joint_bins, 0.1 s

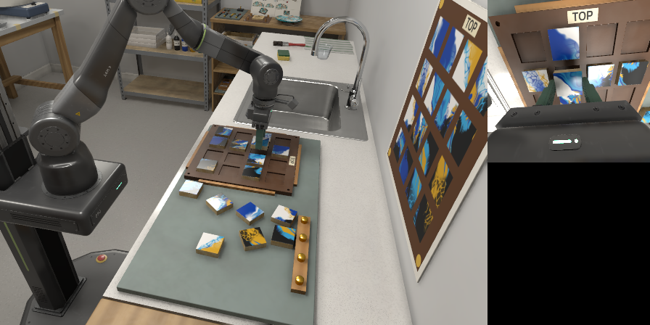R joints -29 45 71 0 64 30, 592 222 67, -1 0 -100, -2 -100 0, 51. Torso joints 487. Base. Camera 676 -714 642, -11 81 -58, 98 17 5

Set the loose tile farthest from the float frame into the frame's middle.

128 129 128 128 127 128 92 128 128 128 128
